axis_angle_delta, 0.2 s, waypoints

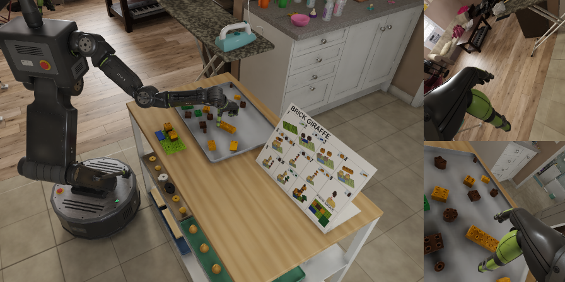R 66 -801 68, -1 0 -100, 89 -46 -1, 96, tips 15 -12 123, 24 106 124, 6 107 125, -10 40 66, -21 39 60. L 443 258 336, 0 0 -100, -100 0 0, 96, tips 15 12 123, 21 -106 124, 4 -106 125, -13 -107 122, -28 -104 102. Base. Camera -1135 -978 1070, 71 14 -69, 20 -98 0

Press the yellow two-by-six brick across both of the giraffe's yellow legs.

right position: 0.0 0.0 -0.4; gripper: 8.6; thumb: 0.0 1.6 0.2; index: 0.0 -1.0 0.1; middle: 0.0 -1.1 0.0; ring: 0.0 0.0 0.0; little: 0.0 -0.1 -0.1
left position: 0.0 0.0 0.0; rotation: -1.00 -0.02 0.04 0.1
base: 0.0 0.1 0.0
